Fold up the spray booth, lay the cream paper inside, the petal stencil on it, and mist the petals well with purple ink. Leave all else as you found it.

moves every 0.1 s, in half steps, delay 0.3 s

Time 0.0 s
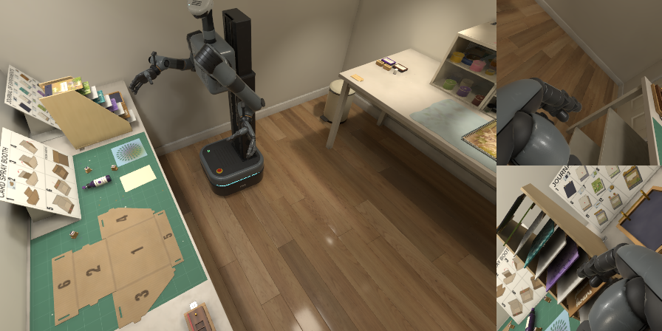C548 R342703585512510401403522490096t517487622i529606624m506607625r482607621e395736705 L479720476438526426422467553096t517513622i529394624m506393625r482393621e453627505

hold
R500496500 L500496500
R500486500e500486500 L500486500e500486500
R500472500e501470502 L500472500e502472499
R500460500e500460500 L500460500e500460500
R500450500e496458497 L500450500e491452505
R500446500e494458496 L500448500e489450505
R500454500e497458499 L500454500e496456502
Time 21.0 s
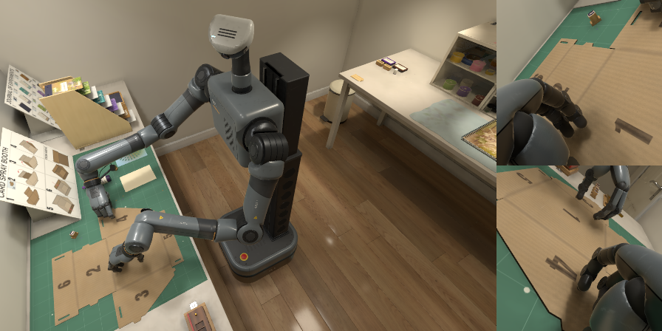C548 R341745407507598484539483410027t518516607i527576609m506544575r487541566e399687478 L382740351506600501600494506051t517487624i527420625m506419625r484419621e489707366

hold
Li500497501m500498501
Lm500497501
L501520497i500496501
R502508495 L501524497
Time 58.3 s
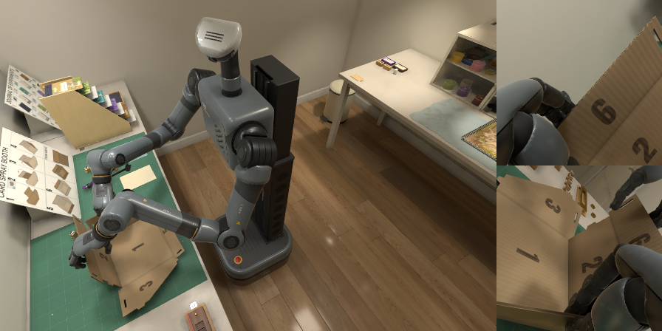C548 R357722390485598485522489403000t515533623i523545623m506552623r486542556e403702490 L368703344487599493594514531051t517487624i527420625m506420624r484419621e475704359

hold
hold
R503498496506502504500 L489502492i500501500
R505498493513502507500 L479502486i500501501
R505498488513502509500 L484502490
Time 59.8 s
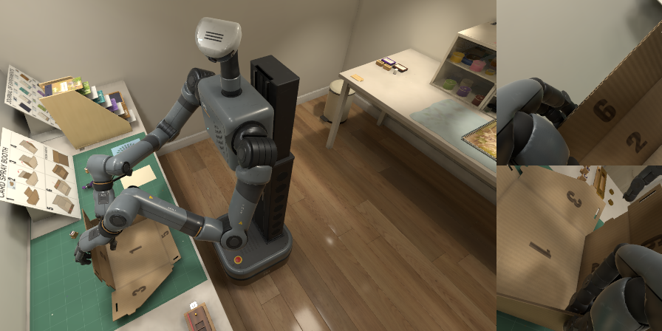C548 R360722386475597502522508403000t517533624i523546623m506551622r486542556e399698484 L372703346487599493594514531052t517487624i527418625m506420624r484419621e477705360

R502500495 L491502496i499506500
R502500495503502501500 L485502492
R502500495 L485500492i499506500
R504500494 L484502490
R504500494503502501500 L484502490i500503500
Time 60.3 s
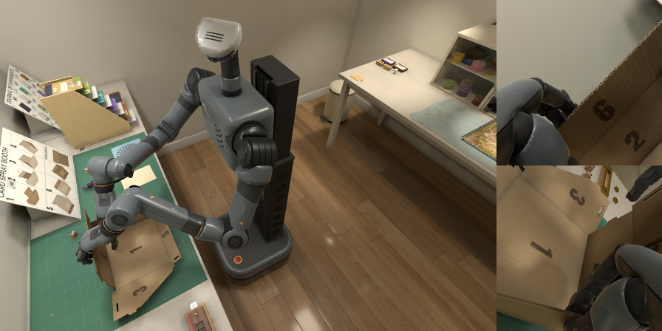C548 R360722385473596505522511403000t517534624i523546623m506551622r486542556e399698482 L371703346487599493594514531051t517487624i527420624m506420624r484419621e477705359

R504502491510502506500
R505504488517502512500 Li500501500
R507504487521502514500 L500500500i500500501
R508504489521502514500 Li500499500
R504504494514502511500t509532485
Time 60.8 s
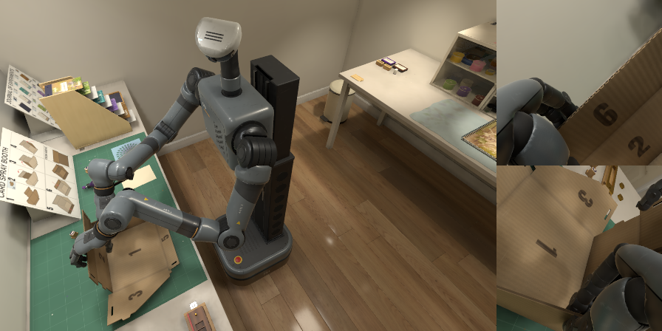C548 R361722383469594512522519404000t518534624i523546623m506551622r486542556e398696479 L368703344488599493594514531050t517487624i526422625m506420624r484419621e475704359

R499502498504502504500
R495500507496502497500
R492496511490502494500
R491494513485502492500 Li500503500
R489494514484502490500
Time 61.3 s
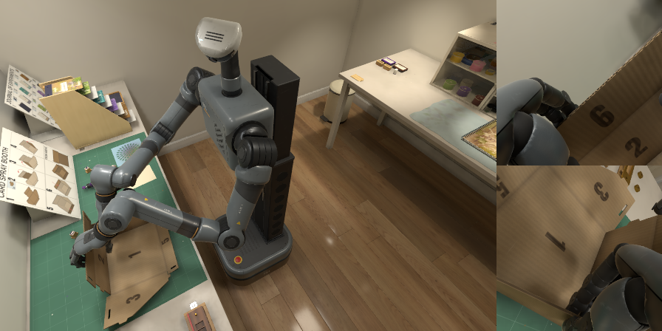C548 R362722382465592518521526406000t518534623i523547624m506550622r486542556e397695476 L368703344487599493594514531051t517487624i527419625m506420624r484419621e475704359

R489494514484502490500
R489496514484502490500
R490498516481502489500
R492500515483502488500
R494500510490502494500t508531486m500486490 Li500503499
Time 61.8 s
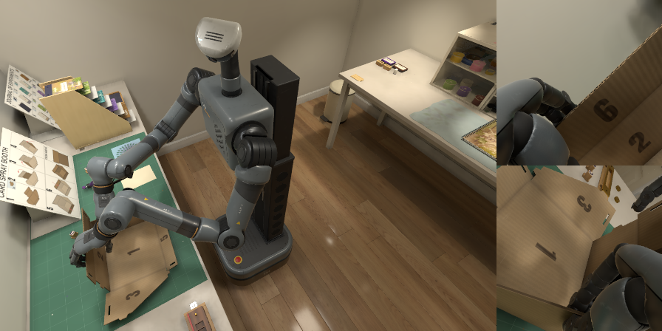C548 R360721385474597503522509403000t518534623i523547623m506550622r486542556e398698483 L368703344487599493594514531051t517487624i527419625m506420624r484419621e475704359

R496498502
hold
Li500501500
R500500500497500499500t506524491i499491496m500489493 L499494498
Rt502508498i500497499m500496498 L494472492
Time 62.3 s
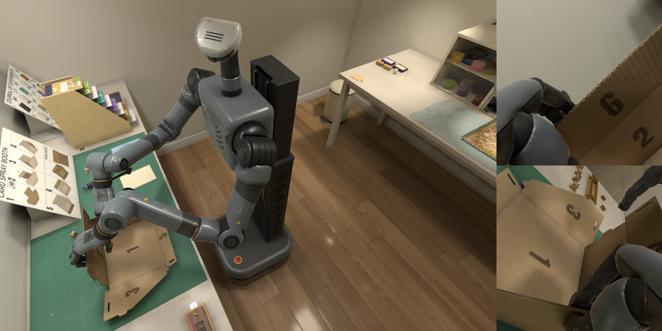C548 R359721387479598496522500402000t518534623i523547623m506551622r486542556e400699486 L368703344487599493594514531050t517487624i527421624m506420624r484419621e475704359

R500498500t500499500i500501500m500501500 L492448484
Rt500499500i500502500 L503434479500504500500
Rt501499500i500504501m500502500 L517438476501508502500i500499500
Rt501498500i500503500m500502500 L529464472502518504500
R503494501t501495500i501507500m500507501r500499502 L536490469501528506500
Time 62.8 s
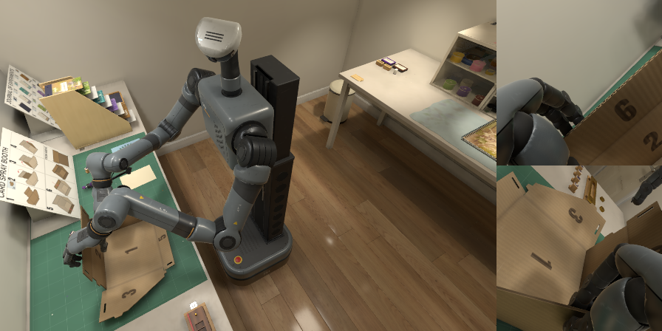C548 R359721386479598494522499403002t517532624i524548624m506552622r486542556e400699486 L367694341487599494594514530050t517487624i526421624m506420624r484419621e470700356

R510464502t500491499i501515500m500513501r500499505 L539506467501532506500
R517436503501502497500t499487500i502520501m500518502r500500506 L539512467501532506500
R526444498498508492500t499484500i502521501m500520502r500499506 L539512467501532506500
R533468495495516487500i502516500m500515501r500499505 L539514467502532508500
R538488490495522482500t500495500i501510500r500499504 L537518468502532508500
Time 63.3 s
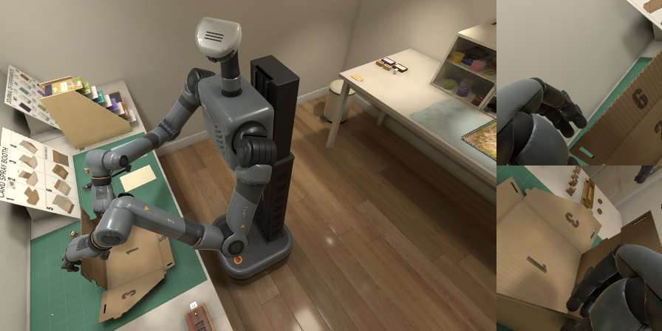C548 R361713387480598494522499402025t518523623i525564624m506565623r487541561e399698486 L376691333481598498598519506051t517487624i527420624m506420624r484419621e479700351

R539502485496526479500 L537526472501532506500
R538514483495528478500 L535532476499532507500
R534522483496528479500 L532538479499530507500
R529532483503528487500 L531550482497530508500
R527542482511530495500e517510489 L529562487494532510500
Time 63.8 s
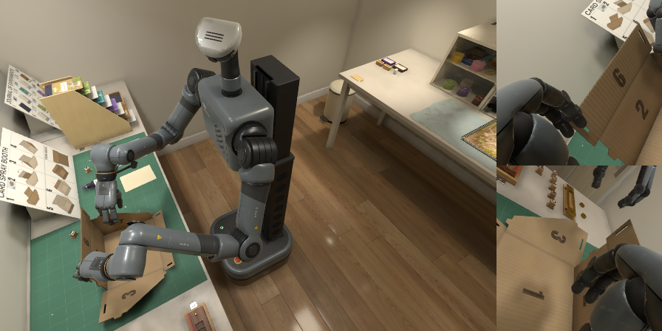C548 R371711383495600493500493400051t517513623i527580625m506580624r487540566e405702483 L386697325475597506594526476051t517487624i527420624m506420624r484419621e489701348

R524550481514532497500e505502493 L529570490493532508500
R519552479514532497500e495496494 L528574493493530508500
R517554480514532497500e493494490 L526576494494530510500
R516552483513530498500e494494488 L522570495495528507500
R511532490506518499500e495496491 L514544497496518504500
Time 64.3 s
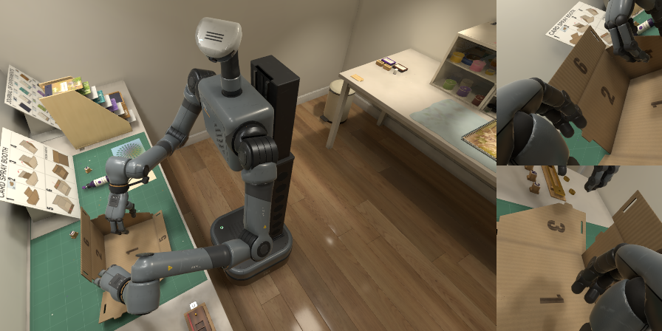C548 R378722379502600502471503404051t517513623i527580625m506580624r487540566e408704480 L394713322469595509580531449051t517487624i527420624m506420624r484419621e496703350

R504510496502506499500e496498497
hold
hold
hold
R500500500
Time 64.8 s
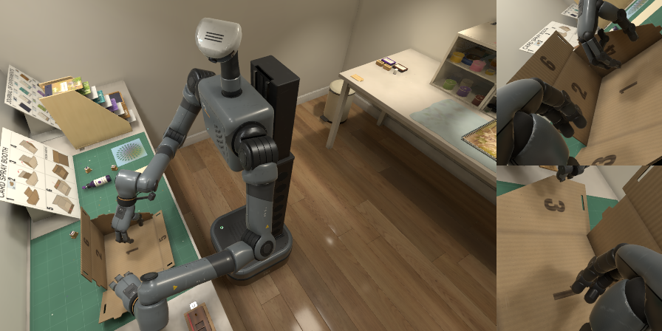C548 R381730376504600508457509410051t517513623i527580625m506580624r487540566e407703478 L397723321466593511571533437051t517487624i527420624m506420624r484419621e497703350

L500502500
L500502500
hold
hold
R496528488500504500500e500498496 L495534485501504497500
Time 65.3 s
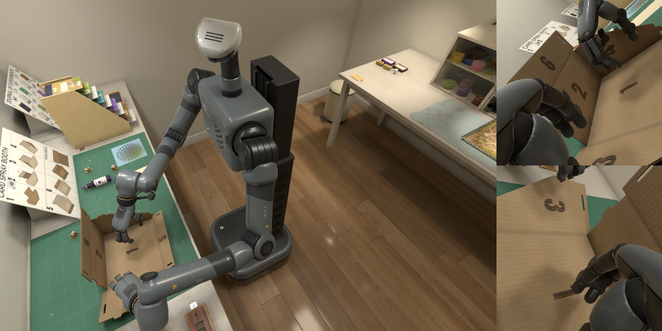C548 R381730376504600508457509410051t517513623i527580625m506580624r487540566e407703479 L397723321466593511571533438051t517487624i527420624m506420624r484419621e497703350

R493556477500508500500e490490494 L487564475501506497500
R494558479e490492494 L481564494499506498500
R495544489 L480542522
R499532498498502501500 L485510537501504506500
R503524501 L493484539500508513500
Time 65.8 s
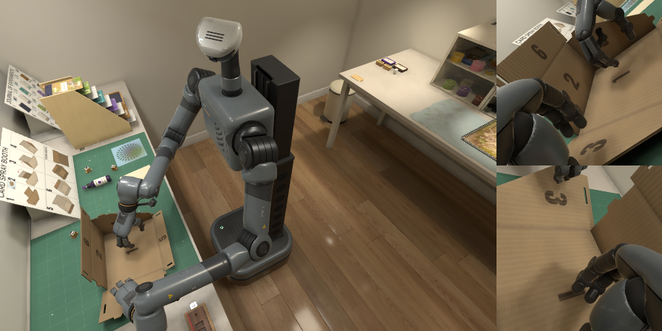C548 R380739373505600508454509412051t517513623i527580625m506580624r487540566e406702477 L395734319468594513569532435051t517487624i527420624m506420624r484419621e493702349

R503518501 L496468536496514518500
R501518502 L494462532490516516500t500499500
L489462537480514510500
L485464546472514507500
Ri500503500 L485470555468514507500t499498500
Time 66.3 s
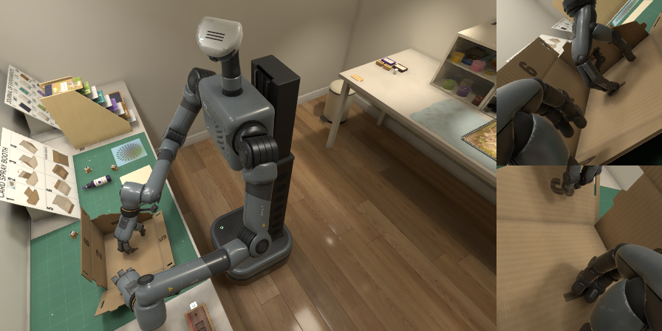C548 R379742372503600506453507412050t517513623i526579624m506580624r487540566e407703477 L392730328459590513559537428051t517488624i527420624m506420624r484419621e494705353

Ri500504501m500502501 L482476558468512507500
L483486547476508505500e503508514
L486494534486506503500
Ri500504500 L490498525492504502500t500496499
L491500518495502503500
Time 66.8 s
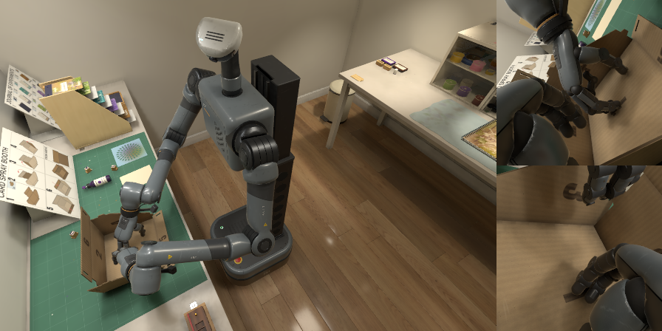C548 R379742372503600505453506412050t517513623i526579624m506580624r487540566e407703478 L389723340454588495548520415052t516489624i527420624m506419624r484419621e497706355

Ri500505500 L495500512
L501500502t501494500
Ri501506501m500502501 L518496487500500500500t501492500
L540490473t502491500
Rm500502501 L566482485t501495500
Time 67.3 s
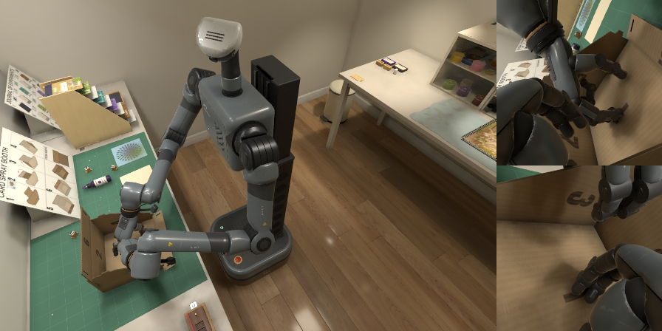C548 R379742372503600505453506412050t517513623i526579624m506580624r487540566e407703478 L387722345452587490546516413055t516491623i527420624m506420624r484419621e498707357

Ri501506501 L579478505502498499500t500501500
L564484517506492499500t500503500
Ri501507501 L543492519513484498500t500504500e541512537
R501518502 L527500518519478497500
L520506517521474496500
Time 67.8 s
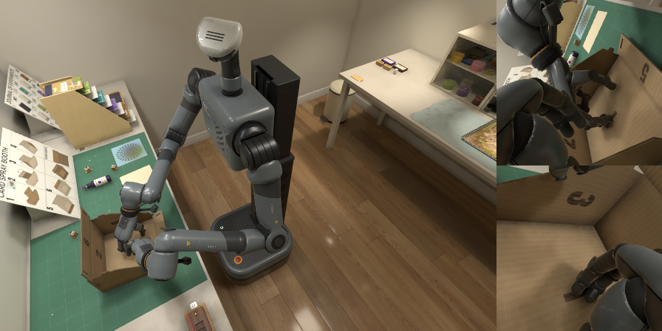C548 R379742372503600505453506412051t517513623i527580625m506581625r487540566e407703478 L403717344451587490548517414048t517485623i527420624m506420624r484419621e511707359

Ri501507500 L515508517521472498500
L512510519521470498500
L509510518521472498500
L509510518520472499500
L509512518520472499500
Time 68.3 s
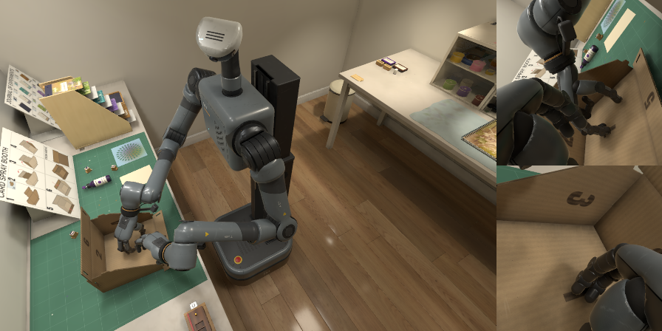C548 R379742372503600505453506412051t517513623i527580625m506581625r487540566e407703478 L409718350455589495568530433050t517487623i527420624m506420624r484419621e519711372

L508512521522472500500
Rm500500501 L508510521522472500500
Ri501508500m500500501 L507512519521472498500e520498553
Rm500500501 L507514519521472498500e528492542
Rm500499500 L505518522520472499500e533488535
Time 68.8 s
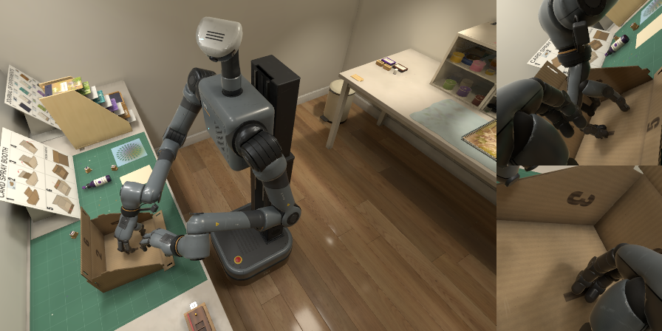C548 R379742372503600505453506412051t517513623i527580625m506581625r487540566e407703478 L412720356456590501582540460050t517487623i527420624m506420624r484419621e524712387

Rm500500499 L501524524515478499500e531488527
Rm500500499 L494532528511484499500e528488515
Rm500500501 L484548535506492499500e520492508
Rm500500501 L479558538e511496504
L483542524e504498500
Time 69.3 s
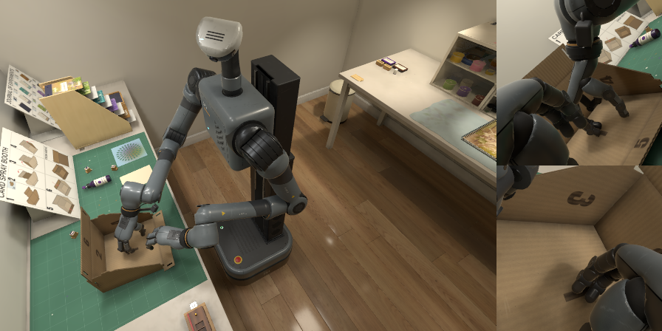C548 R379742372503600505453506412051t517513623i527581625m506581624r487540566e407703478 L413726363457590505589544487050t517487623i527420624m506420624r484419621e532710395

Ri501506500 Le504498498
hold
hold
hold
hold
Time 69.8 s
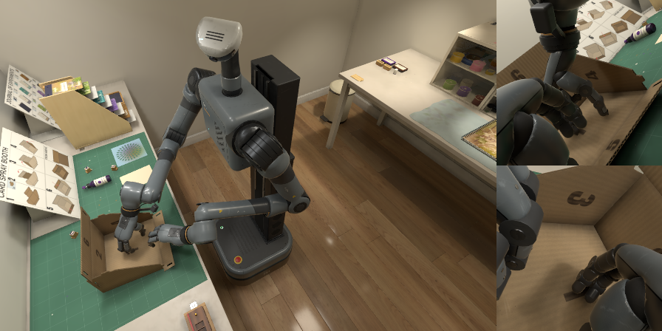C548 R379742372503600505453506412051t517513623i527581624m506581624r487540566e407703478 L410734369457590506589544488050t517487623i527420624m506420624r484419621e533709395

Ri501506500 L496502497
L496502496
Ri500505500
hold
Ri500505501
hold
L501510497
L504522498
L505528497
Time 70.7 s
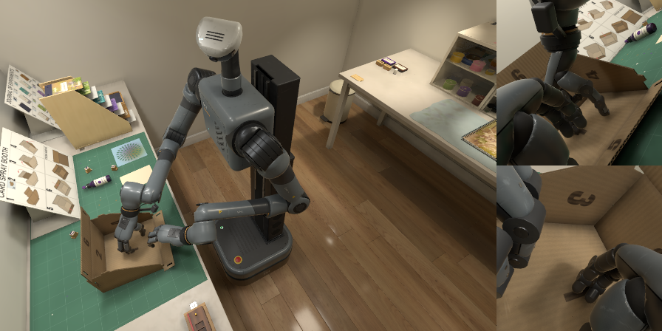C548 R379742372503600505453506412051t517513623i527581624m506580624r487540566e407703478 L410734369457590506589544488050t517487623i527420624m506420624r484419621e533709395

L505530497
L500524496
L487514493
L478508491
L472508489t499501501
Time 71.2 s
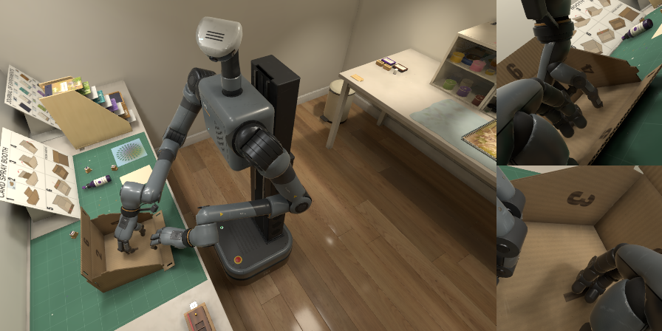C548 R379742372503600505453506412051t517513623i527581625m506580625r487540566e407703478 L411739368457590506589544488050t517487623i527420624m506420624r484419621e535708395

Ri500504500 L477506489
L484500490t499502501
L485496492500500500500
L482488491500500496500t497500500
L479484490498500492500t497498500
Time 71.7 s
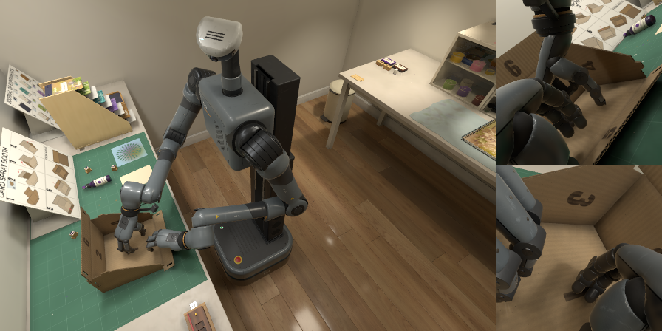C548 R379742372503600505453506412051t517513623i527581625m506581625r487540566e407703478 L407739367457590506590543488051t519487624i527420624m506420624r484419621e530710392

Ri500503501 L478484491498500492500t497496500
Rm500499500 L478486491499500489500t497495500
L476488492499500489500t497493499
L475490490498500492500t497491499
Ri500501500 L475490490499500494500t498490499
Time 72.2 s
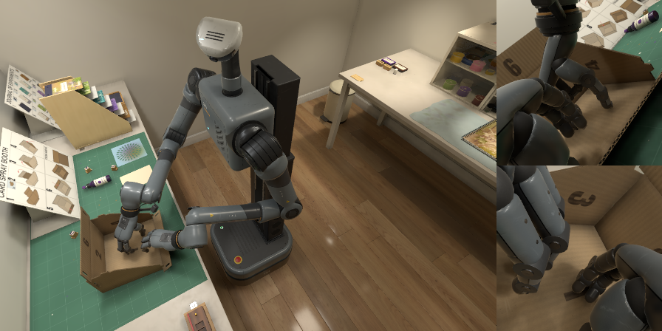C548 R379742372503600505453506412052t517513623i527582625m506581625r487540566e407703478 L404736365463593505592537488056t517492624i527420624m506420624r484419621e523713390

L478492491t499488500e470508490
Ri500499500 L480494492499502498500t499487500e477506494
L481496494t499486500
Ri500497500 L481498494t500486499
L481500494t500485499
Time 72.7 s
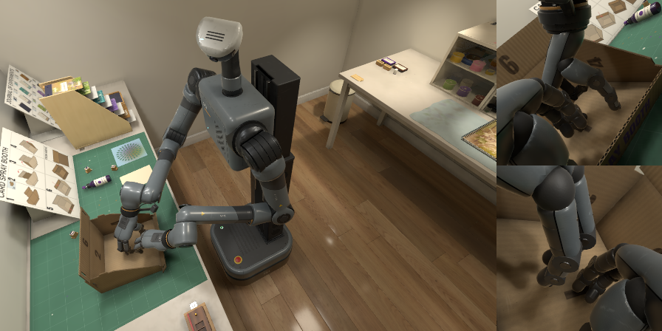C548 R379742372503600505453506412052t517513623i527583625m506580625r487540566e407703478 L400735364469595505594531488056t516493623i527420624m506420624r484419621e518714387

Ri500496500 L481500494
Ri500495500 L484500495t501486499
Rm500501500
Ri499494500 L502494504t501486499
L522484513t501486499
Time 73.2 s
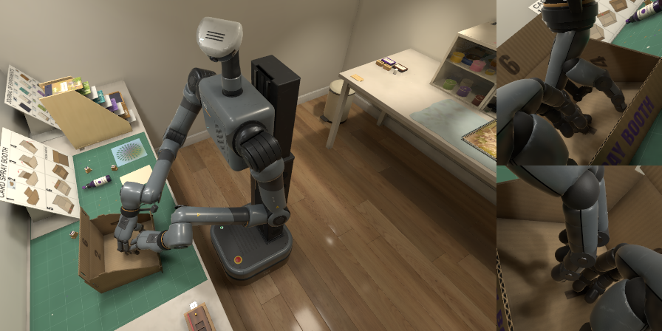C548 R379742372503600505453506412052t517513623i527584625m506580624r487540566e407703478 L397734362470595504595530487053t516489623i527420624m506420624r484419621e514715386

L523458511
L504426500499498498500t500498500
Ri499495500 L478408484501494493500t500508501
Ri499494500 L456410471501486484500t500511501e400506452
L443416462500482478500e375496444
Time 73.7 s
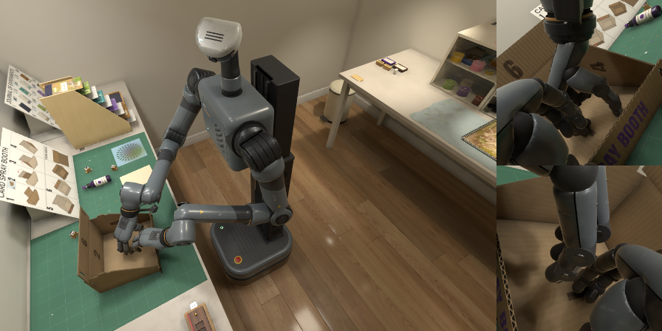C548 R379742372503600505453506412052t517513623i527582624m506580624r487540566e407703478 L400727364470595504594531487039t517476623i527420624m506420624r484419621e515715385

Ri499494501 L439416459502482477500e369482436
Ri499493501m500501501 L441416458500482478500e371466435
L440416456500482478500
L435426456499484480500
Rm500499499 L427444458499486485500
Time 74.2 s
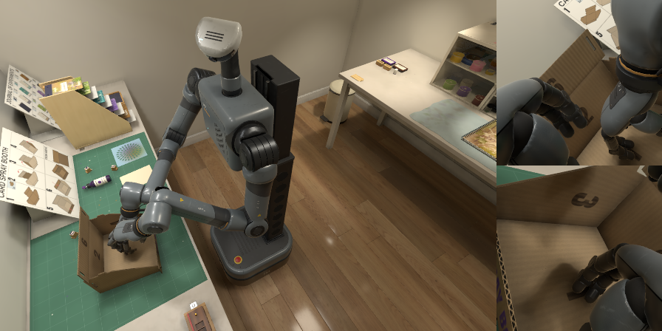C548 R379742372503600505453506412051t517513623i527581625m506581624r487540566e407703478 L388704355486599502599514501049t517486624i527420624m506420624r484419621e484711370

Ri499494499 L418466458500490491500
L407486457
L423500467
L462504483
hold
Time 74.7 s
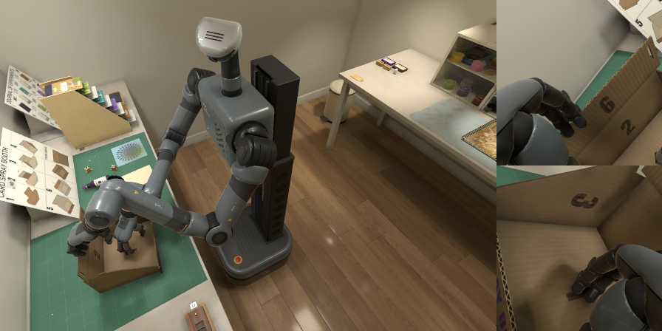C548 R379742372503600505453506412051t517513623i527581625m506580624r487540566e407703478 L369688344501600501599499513050t517486624i527420624m506420624r484419621e458695359

L500502500
hold
L493522499500502500500
L482554496500504500500
L493562499498504501500
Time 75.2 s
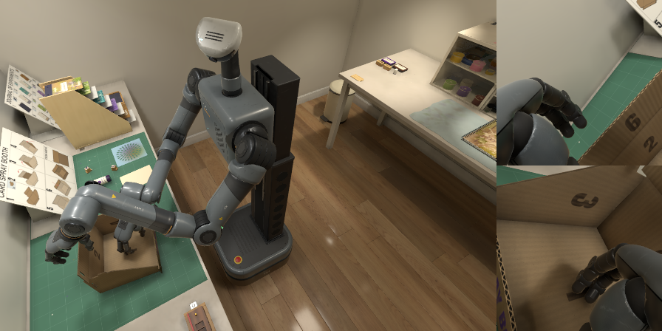C548 R379742372503600505453506412051t517513623i527580625m506580624r487540566e407703478 L362688341500600501599500513050t517486624i527420624m506420624r484419621e456693358

L520542508497502504500
L542524517497502508500
L554520522496502511500
L554528522495500512500
L550542519496500511500i500503501
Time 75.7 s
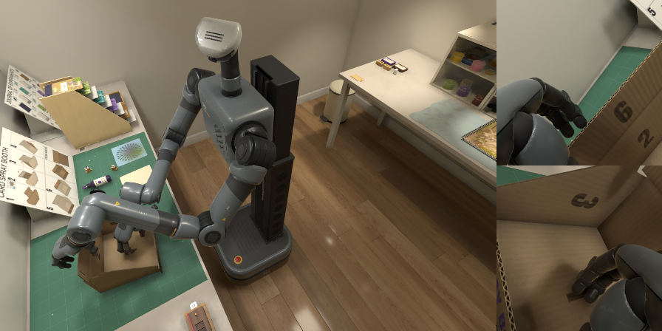C548 R379742371504600505453506412050t517513623i527580624m506580624r487540566e407703478 L363699341498600499599502511050t517486624i527420624m506420624r484419621e463700361

Ri500497500 L541552515497500508500i499506501
L528556511496500506500
Ri500498500 L516552505497502504500i499506500
L507540501498502501500
L502530499i499506500
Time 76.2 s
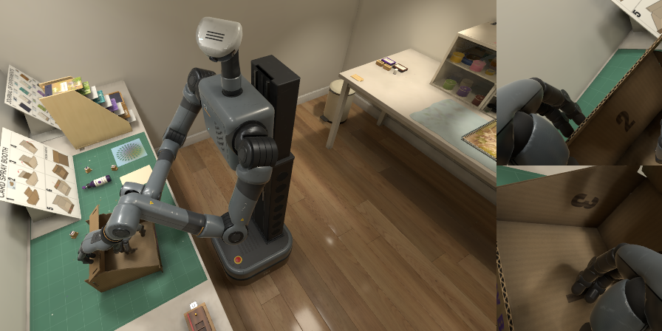C548 R379742372504600505453506412050t517513623i526579624m506580624r487540566e407703478 L375707346486599495598515510052t517487624i527417625m506419624r484419621e481710368

L502526499
Ri500499501 L502522499
Li499507499
R500502504 L504506496
R503474505i500499500 L512476492i499509499
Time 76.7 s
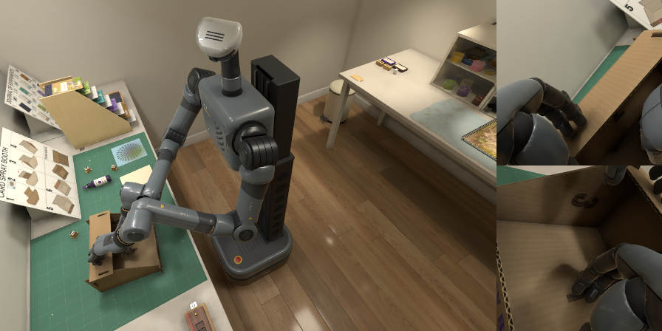C548 R379742372504600505453506412050t517513623i527579624m506580624r487540566e407703478 L377713347482598494598519510052t517487624i527417625m506419624r484419621e485712370

R511446508i500498500 L524454477500500496500
R526426512i500501500 L537448461i500499500
R527440513i500502500 L549458451i500495500
R513472509 L552464443
R503494501 L538476452e511496486
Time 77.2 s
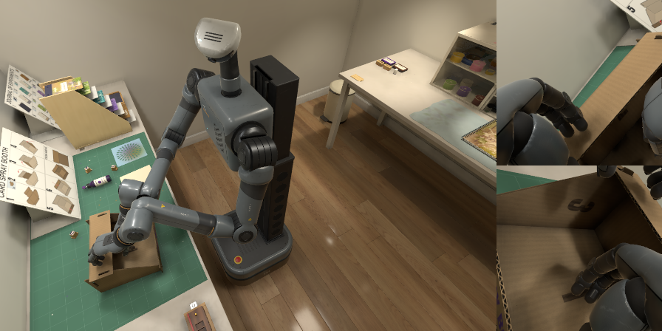C548 R381735373504600507453508412050t517513623i526578625m506580624r487540566e406702478 L381707344483598494598517510048t517487624i526425624m506419624r484419621e486711366

L517490476
Li500499501
R499500503
L501500502
hold
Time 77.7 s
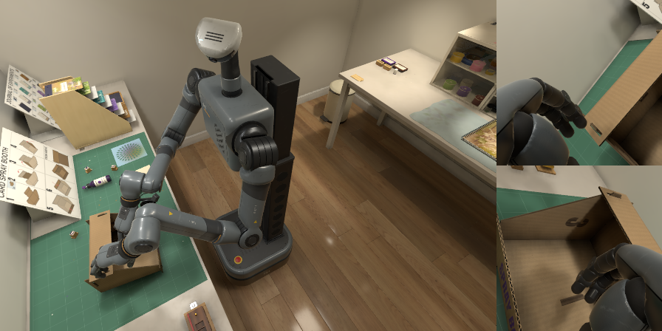C548 R384729374504600508454509412050t517513623i527580625m506580624r487540566e406702478 L390700333484598494598517510050t517487624i527420624m506419624r484419621e488709363

hold
L503502501
hold
L501500502
hold
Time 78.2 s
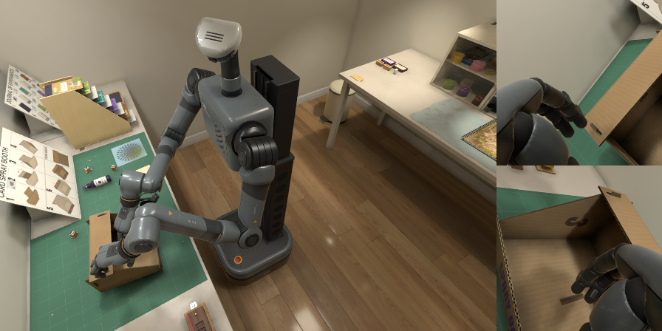C548 R384729375504600508454509412050t517513623i527580625m506580624r487540566e406702478 L390700333484599494598517510051t517487624i527419625m506419624r484419621e488710363

hold
R502484504497514504500t500497500i500503500m500503501 L528482484501510506500t500497500i500503500m500503500r500503500
R504466507494530505500t500492500i501508500m500509501 L554464468503520510500t500495500i500505500m500505500r500505500
R508458507494534505500t500486500i501513500m500514500e509506495 L567456459504524512500i500505500r500505500
R507460505495534507500t500483500i501514500m500516500e496496496 L568456457504524512500t500496500i499506500m500505500r500505500
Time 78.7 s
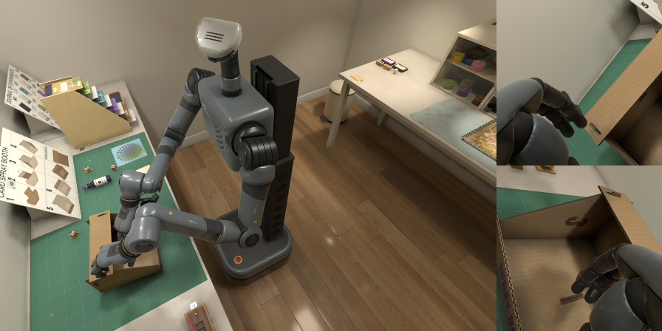C548 R384728375504600507450508414051t517513623i527581625m506581624r487540566e406703478 L392699332482598495598518507049t517486624i527420625m506420624r484420621e490710363

R504462507495534507500t500483499i502517499m500517500e488490495 L562456460504524512500t500496500i499506499m500505500r500505500
R502464508495534507500t500487498i501513498m500513500e492492493 L561458460505524511500t500496500i499506499m500505500r500505500
R501464511493534508500e491492491 L562458460505524511500t500496500i499506500m500505500r500505500
R502464513492534506500e486490494 L559460461503522510500t500496500m500505500r500505500
R495468521494532505500e489492496 L537474477501514506500t500496500i500504500m500505500r500505500
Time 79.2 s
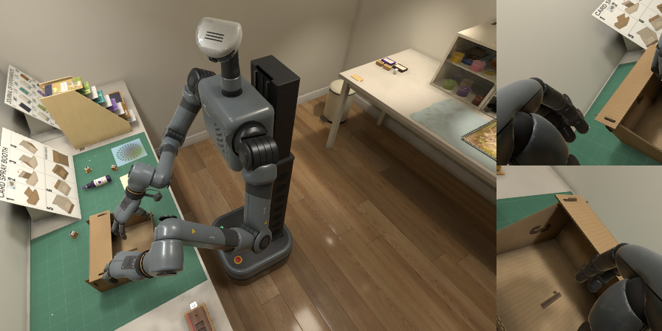C548 R385717377498600500425499434096t517490623i529604624m506604625r487540566e406702477 L409687322471596504595529486034t517480624i526429624m506428624r485428621e496707357

R488472529495526507500e502502504 L512492492t500496500i499506500m500505500r500505500
R474482547496506504500e506512535 Lt500495500m500505500r500505500
R464490561497482504500 Lt500495500i500505500m500505500r500505500
R452494578496472504500 Lt500495500i499506500m500505500r500505500
R443498587496470504500 L501498502t500495500i499506500m500505500r500505500
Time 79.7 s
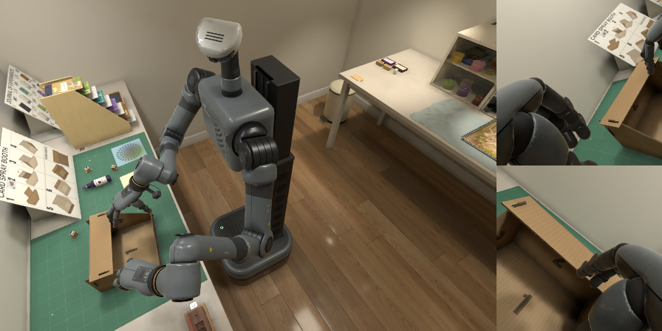C548 R382709383492600495412490453096t517487622i529606623m506607625r487540566e405702479 L417682316467594508591534476020t517474624i525437625m506436624r486436621e496705353

R440502591496470506500 Lt500495500i499506500m500505500r500505500
R442502590496472506500 Lt500495500i499506500m500505500r500506500
R443502591496472504500 Lt500495500i500505500m500505500r500506500
R441502592496472504500 Lt500495500m500505500r500505500
R441502592496472504500 Lt500495500i500502499
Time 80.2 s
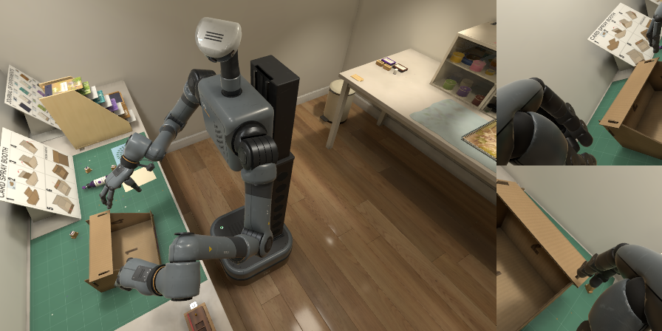C548 R368708406489599489429484432096t517487622i529606623m506607625r487540566e405700510 L417681316467594508591534476005t517466624i524445625m506444625r487444621e496705353

R445502586496474504500 Lt499495500
R466500553497484504500 Lt500496499i500503499
R488500517500494500500 Lt501486495i499508497m500504498
L501502497t503477490i499514494m500507497
Lt502482492i499511495m500506497
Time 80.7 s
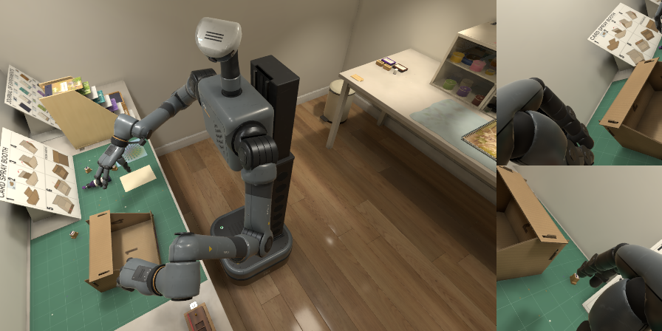C548 R354708428488598482448479418096t517487622i529606623m506607625r487540566e410689535 L417681317467594508591534476000t517460624i524448625m506448625r487449621e496705353

Lt502491497i499506497m500502499
Lt501500499i500501499m500499500
R501500502 L499498503t501501499
R501500502
Li500502500m500501500
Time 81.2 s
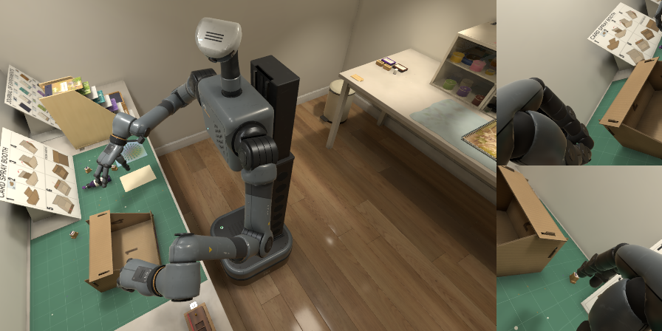C548 R354708428489598482448479417096t517487622i529606623m506607625r487540566e409689535 L417681316467594508591534476000t516458623i524448625m506449624r487449621e496705353

Lt500498500
hold
hold
B497500495
Li500502499 B489500482
L501498502 B479501463
